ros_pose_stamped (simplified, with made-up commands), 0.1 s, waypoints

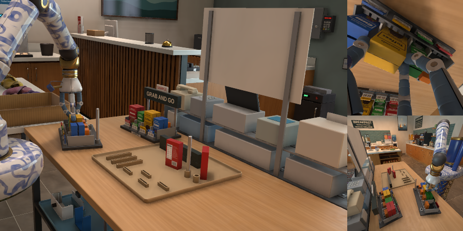R 429 309 110, 1 -5 -100, 27 96 -5, 39, tips 0 -68 148, 7 2 146, -7 2 147. Base. Camera -60 -1055 491, 57 78 -25, 81 -58 5
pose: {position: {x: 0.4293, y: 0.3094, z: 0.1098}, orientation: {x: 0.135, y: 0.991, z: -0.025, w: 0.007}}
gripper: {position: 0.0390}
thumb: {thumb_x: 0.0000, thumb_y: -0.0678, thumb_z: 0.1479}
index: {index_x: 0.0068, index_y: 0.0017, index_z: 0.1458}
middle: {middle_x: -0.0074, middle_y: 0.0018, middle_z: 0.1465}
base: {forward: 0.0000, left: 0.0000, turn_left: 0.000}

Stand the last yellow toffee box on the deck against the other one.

pose: {position: {x: 0.4291, y: 0.3101, z: 0.1095}, orientation: {x: 0.135, y: 0.991, z: -0.025, w: 0.007}}
gripper: {position: 0.0238}
thumb: {thumb_x: 0.0000, thumb_y: -0.0574, thumb_z: 0.1495}
index: {index_x: 0.0010, index_y: -0.0054, index_z: 0.1414}
middle: {middle_x: -0.0029, middle_y: -0.0042, middle_z: 0.1429}
base: {forward: 0.0006, left: -0.0003, turn_left: 0.000}
